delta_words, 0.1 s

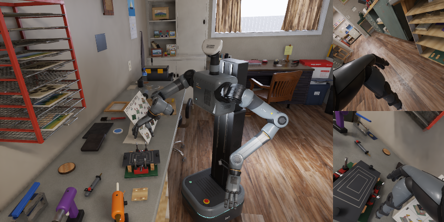R -167 659 1119, 0 100 -1, -100 -1 -2, 92, tips 17 -9 123, 28 98 126, 6 101 125, -17 101 121. L 317 935 867, 0 100 1, 33 0 94, 96, tips 17 13 122, 29 -106 123, 6 -107 125, -18 -107 121. Base. Camera 1568, -2 41 91, 100 4 0

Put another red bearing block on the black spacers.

R left 31 up 36 away 12 close 22t500515501i499494499m500489500r501490499 L right 0 B500500500
